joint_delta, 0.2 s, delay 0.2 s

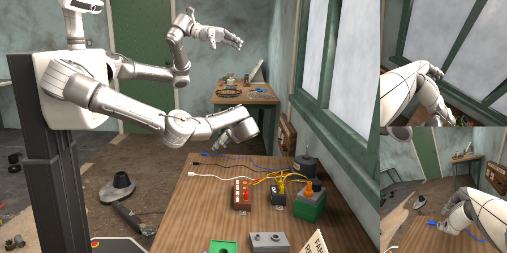R joints 62 6 -47 51 104 -77 -21, 578 151 49, -69 16 -70, 23 97 0, 8, tips 16 34 134, 17 68 136, 7 47 80, -11 43 71. L joints 61 46 -22 134 41 -92 120, 625 105 513, 41 -77 -49, -89 -46 -3, 104, tips 9 10 133, 25 -112 135, 7 -113 135, -11 -113 131. Torso joints 729. Base. Camera 508 -1086 547, -3 95 -30, 100 3 -2

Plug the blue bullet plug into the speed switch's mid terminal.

R485505492534494508516499t500500500i500499499m500500500r500500500 B500500500
